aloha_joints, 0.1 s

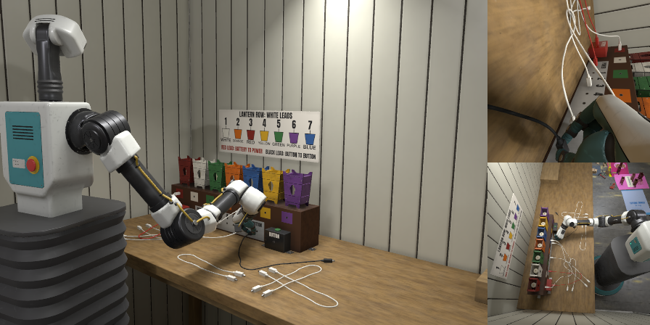R joints 17 29 89 62 -63 -97, 569 -339 46, 65 -14 -75, 21 98 0, 1, tips 16 35 124, 17 57 125, 7 45 62, -10 43 55, -22 42 51. Torso joints 415. Base. Camera -829 -1026 530, 88 45 -14, 46 -89 0
[0.297, 0.510, 1.550, 1.076, -1.096, -1.686, 0.01, 0.016, 0.035, 0.124, 0.017, 0.057, 0.125, 0.007, 0.045, 0.062, -0.010, 0.043, 0.055, -0.022, 0.042, 0.051, 0.415, 0.000, 0.000, 0.000]

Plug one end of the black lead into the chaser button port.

[0.320, 0.505, 1.520, 1.084, -1.106, -1.709, 0.00, 0.017, 0.045, 0.121, 0.018, 0.047, 0.122, 0.007, 0.045, 0.063, -0.011, 0.043, 0.056, -0.021, 0.041, 0.052, 0.415, 0.000, 0.000, 0.000]
